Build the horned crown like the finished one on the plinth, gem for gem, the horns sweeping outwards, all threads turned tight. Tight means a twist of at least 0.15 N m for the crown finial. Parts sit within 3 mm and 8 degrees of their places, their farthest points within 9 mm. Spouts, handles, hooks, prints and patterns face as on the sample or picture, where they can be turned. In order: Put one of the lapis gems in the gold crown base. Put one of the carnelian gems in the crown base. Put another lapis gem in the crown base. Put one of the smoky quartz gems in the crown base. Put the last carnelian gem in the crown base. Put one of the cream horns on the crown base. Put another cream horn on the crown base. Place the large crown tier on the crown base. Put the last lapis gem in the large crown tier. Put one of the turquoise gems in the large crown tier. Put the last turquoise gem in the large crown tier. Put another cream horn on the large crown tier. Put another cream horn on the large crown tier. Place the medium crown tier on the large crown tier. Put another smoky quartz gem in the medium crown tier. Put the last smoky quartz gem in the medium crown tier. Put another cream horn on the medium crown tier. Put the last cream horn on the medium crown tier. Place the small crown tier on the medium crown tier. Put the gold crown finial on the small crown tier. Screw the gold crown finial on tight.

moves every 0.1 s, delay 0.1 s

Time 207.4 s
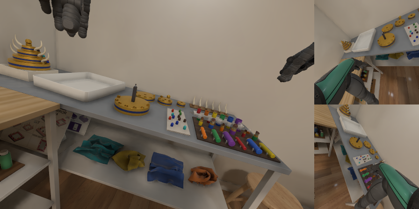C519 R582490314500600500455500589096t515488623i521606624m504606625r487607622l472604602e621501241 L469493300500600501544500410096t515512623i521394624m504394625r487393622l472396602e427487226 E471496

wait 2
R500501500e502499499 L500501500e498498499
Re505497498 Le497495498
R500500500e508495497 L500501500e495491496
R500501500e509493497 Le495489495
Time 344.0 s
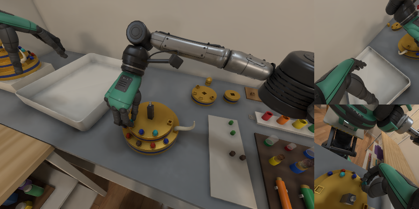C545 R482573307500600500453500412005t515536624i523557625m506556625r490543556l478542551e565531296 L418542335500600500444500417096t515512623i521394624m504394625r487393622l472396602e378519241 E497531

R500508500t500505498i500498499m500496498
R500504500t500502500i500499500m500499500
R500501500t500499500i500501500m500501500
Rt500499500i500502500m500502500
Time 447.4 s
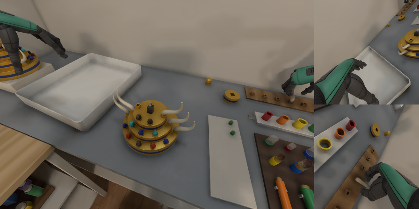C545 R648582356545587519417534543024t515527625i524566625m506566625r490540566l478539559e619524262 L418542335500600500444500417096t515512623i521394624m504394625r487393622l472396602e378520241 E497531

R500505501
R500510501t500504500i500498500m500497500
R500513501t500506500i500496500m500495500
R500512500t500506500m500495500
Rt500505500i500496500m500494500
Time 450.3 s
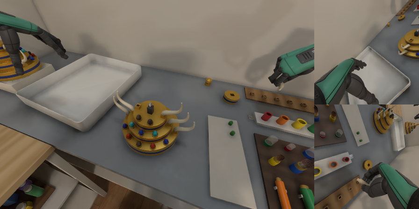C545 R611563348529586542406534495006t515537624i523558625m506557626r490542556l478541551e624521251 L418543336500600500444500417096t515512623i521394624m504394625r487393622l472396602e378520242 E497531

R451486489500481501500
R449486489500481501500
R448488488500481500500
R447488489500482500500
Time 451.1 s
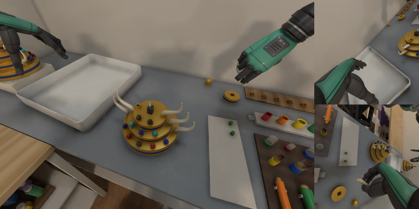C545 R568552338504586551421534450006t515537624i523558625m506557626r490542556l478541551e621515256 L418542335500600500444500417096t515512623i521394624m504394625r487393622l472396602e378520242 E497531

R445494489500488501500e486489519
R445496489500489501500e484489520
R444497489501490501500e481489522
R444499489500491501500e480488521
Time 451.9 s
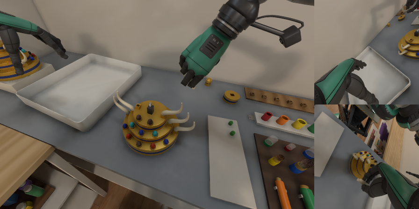C545 R520551328488585550439533428006t515537624i523558625m506557626r490542556l478541551e603505275 L418542336500600500444500417096t515512623i521394624m504394625r487393622l472396602e378519241 E497531

R444503489501494501500e467490521
R444504489500494501500e464492521
R447508489500494501500e463495520
R450510490501495501500
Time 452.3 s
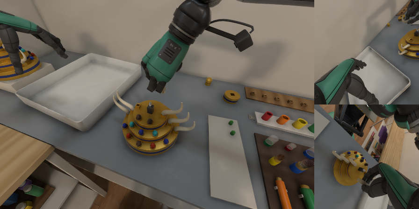C545 R500552323484585550444534424006t515537624i523558625m506557626r490542556l478541551e592502282 L418542335500600500444500417096t515512623i521394624m504394625r487393622l472396602e378519241 E497531

R461514492501496501500
R476517495
R490514498500499500500
hold
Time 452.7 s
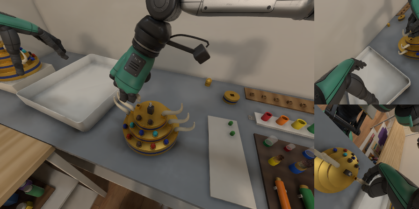C545 R484558320480585549449534421006t515537624i523558625m506557626r490542556l478541551e580503288 L418543336500600500444500417096t515512623i521394624m504394625r487393622l472396602e378519242 E497531

hold
hold
Rt501519493i499490496r500501500
hold
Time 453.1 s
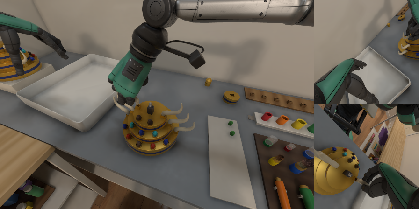C545 R483559320480585549449534421006t515537624i523558625m506557626r490542556l478541551e579504288 L418543336500600500444500417096t515512623i521394624m504394625r487393622l472396602e378519241 E497531

hold
hold
R500503501500499500500
R499505502
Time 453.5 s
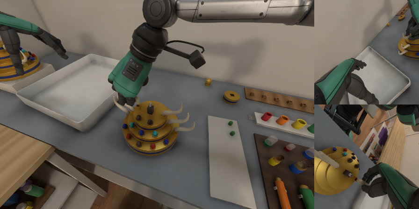C545 R483560320480585549449534421006t515537625i524557625m506557626r490543556l478541551e579504288 L418543336500600500444500417096t515512623i521394624m504394625r487393622l472396602e378519241 E497531

R499507502
R500505500501501501500
R501503499501501502500
hold
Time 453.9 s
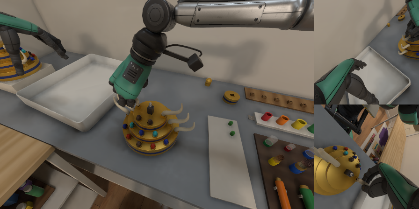C545 R483562320480585549449534421006t515537625i524557625m506557626r490543556l478541551e580505289 L418543336500600500444500417096t515512623i521394624m504394625r487393622l472396602e378519241 E497531

hold
hold
R500502500501501502500
R501504499502502504500e509499496
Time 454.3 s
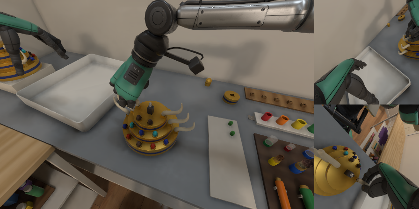C545 R483562321479584550448533421006t515537625i524557625m506557626r490543556l478541551e580505289 L418543336500600500444500417096t515512623i521394624m504394625r487393622l472396602e378519241 E497531

R502505499502502505500
R502506499502502505500
R502508499502502505500t503520492i498493497m499488494
R502509499502502505500
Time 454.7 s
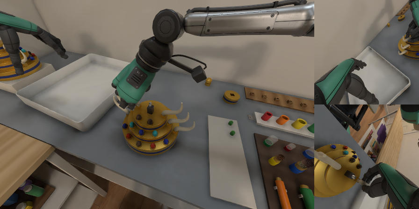C545 R483564320474580553443532424006t513536625i524556624m506557626r490543556l478541551e584506287 L418542336500600500444500417096t515512623i521394624m504394625r487393622l472396602e378519241 E497531

R502509499501501504500
R503509499501501504500t506521492i499495498
hold
hold
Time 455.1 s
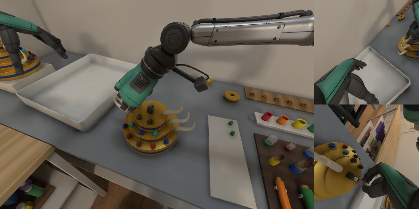C545 R483565320471578556440530426006t512536624i523555624m506557626r490543556l478541551e587507287 L418543336500600500444500417096t515512623i521394624m504394625r487393622l472396602e378519242 E497531

hold
R501506500500501501500
R502508499500501502500t507521493i499495499
hold
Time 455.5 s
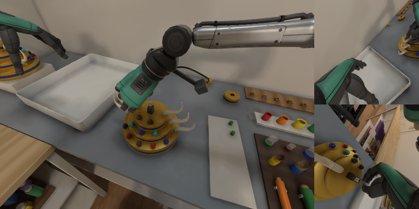C545 R483566320470577557438529427006t512536624i523555624m506557626r490543556l478541551e588508286 L418542336500600500444500417096t515512623i521394624m504394625r487393622l472396602e378519242 E497531

hold
Rt509522492m499488494
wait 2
R502505500499500498500
R500501501497498493500
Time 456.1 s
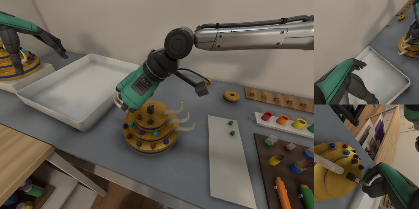C545 R483566320469576557438529427006t512535625i522555624m506557626r490543556l478541551e589508286 L418542336500600500444500417096t515512623i521394624m504394625r487393622l472396602e378519242 E497531

R498497502495495487500t507517495i500497499m499491496
R497495502494495487500t502506499i500498500m500497499
R498496502496496491500t498499500i500499499m500501500
R499497501498498495500t497498500i499499499
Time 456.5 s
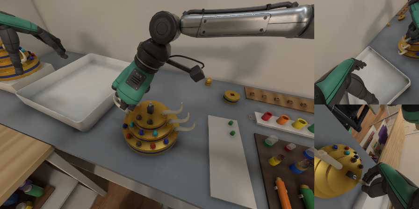C545 R483565320479584550448533421008t515535625i523558625m506557626r490543556l478541551e581506289 L418542336500600500444500417096t515512623i521394624m504394625r487393622l472396602e378519241 E497531

Rt498498500i499500499m500502500e494495500
R499498499t499498500i499501500m500503500
Rt500494500i500505500m500507500r500499501l500499501
Rt501496499i501507500r500498504l501498503
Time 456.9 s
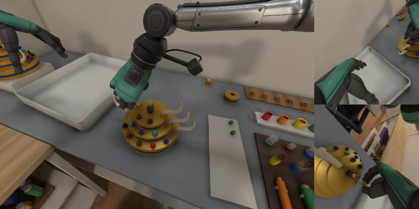C546 R483564320480585549449534421014t512531625i522559625m506561626r490543556l478541551e579504289 L418542335500600500444500417096t515512623i521394624m504394625r487393622l472396602e378519241 E497531

Rt502498499i501505500l500498505
Ri501501501r500499507
Ri500500501
Rt501500500m500499499r500500504l501500502
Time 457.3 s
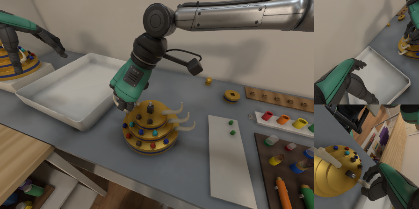C546 R483564320480585549449534421020t514529624i524564626m506565626r490540563l478539556e579504289 L418542335500600500444500417096t515512623i521394624m504394625r487393622l472396602e378519241 E497531

Rt501504500i500496500m500495499r500500503l501500504
R500500498t501503499i500498499m500497499r500500501l501500503
R499500498t501509498i500495499m500495499r500500499l500501500
Rt500502500i500498500m500498500r499500500l500500501
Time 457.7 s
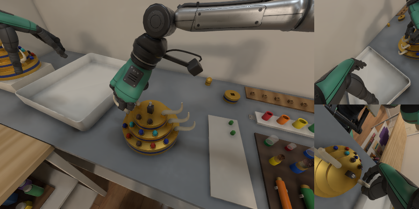C546 R482564320480585549449534421013t515533623i523561625m506561625r490540565l479539559e579504289 L418542335500600500444500417096t515512623i521394624m504394625r487393622l472396602e378519241 E497531

Rt500504499i500497499m500498499l501500500
Rt501509497i499495498m500496498r500500498l500500498
Rt501505498i500498499m500498499r500500498l500500499
Rt500499500i500501500m500501500r501500500
Rt500498501i500502501m500502501r500500501l500500501
Rt500497501i500503501m500503501
Rt500498500
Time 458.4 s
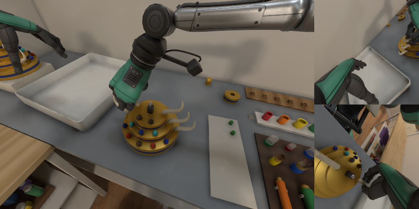C546 R482564320480585549449534421012t515534623i523561625m506561625r490540565l478539558e579504289 L418542335500600500444500417096t515512623i521394624m504394625r487393622l472396602e378519241 E497531

Ri500502500m500502500
Rt500498500i500502500m500502500r500500501l500500501
Rt500497501
Rt500497501
Rm500501500
hold
R500498499t500499500
R500491499
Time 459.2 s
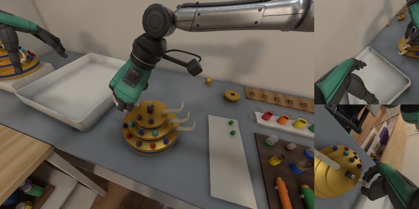C546 R482564320480585549449534421019t515530624i523564625m507564625r490540566l478539559e579504289 L418542335500600500444500417096t515512623i521394624m504394625r487393622l472396602e378519241 E497531

R501482500
R507473503499504500500
R514469505498508501500t500497500i500504500m500503500e510488491
R523478509496513501500t500491500i500509500m500509500e516490489
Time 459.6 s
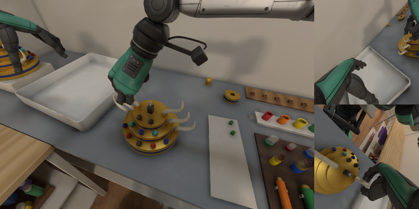C546 R485554321482585549445533423021t515529624i523564625m507565625r490540566l478539559e581501287 L418542335500600500444500417096t515512623i521394624m504394625r487393622l472396602e378519241 E497531

R531492512495516501500t500486500i500514500m500514500
R535503513494518500500t500483500i500517500m500517500
R535505514494519500500t500482500i500518500m500517500
R535505514494519500500t500485500i500515500m500514500e519502490
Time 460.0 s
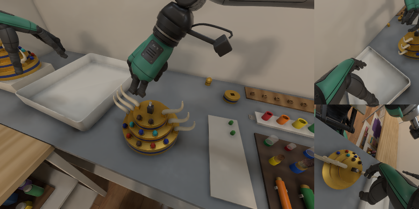C546 R498554326493589545428527436058t515511624i524584626m507584625r490540566l478539559e590502283 L418542335500600500444500417096t515512623i521394624m504394625r487393622l472396602e378519241 E497531

R535505514494518500500e520501488
R535504513494518501500e519502488
R535505513494519501500e519504488
R536506514494519501500e516505490
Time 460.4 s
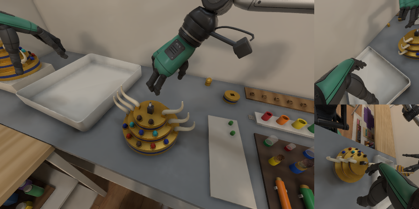C545 R513556331503593538413521455076t515502624i524592626m507592625r490540566l478539559e598503278 L418542335500600500444500417096t515512623i521394624m504394625r487393622l472396602e378519241 E497531

R536505515495519501500
R536505514495519501500
R536505514495519501500
R536505514495518502500e514506489
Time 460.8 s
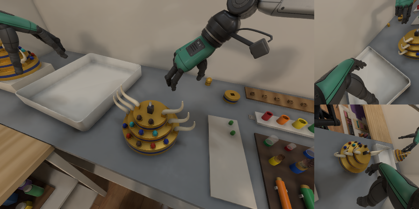C545 R528558337510595529404517478076t515502624i524592626m507592625r490540566l478539559e605506274 L418542335500600500444500417096t515512623i521394624m504394625r487393622l472396602e378519241 E497531

R536506514495518503500e513505489
R536506514496519503500e514505487
R536505513496519503500e513506488
R536506513496519503500e511507490
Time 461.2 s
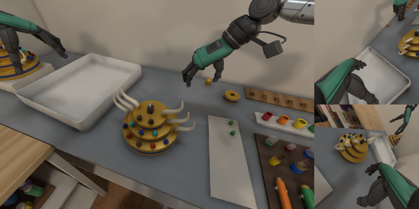C545 R540561342512597521401512500076t515502624i524592626m507592625r490540566l478539559e609508270 L418542336500600500444500417096t515512623i521394624m504394625r487393622l472396602e378519241 E497531

R536506514496519504500e510506490
R536506514496518504500
R537504514497518504500
R537507512497519504500
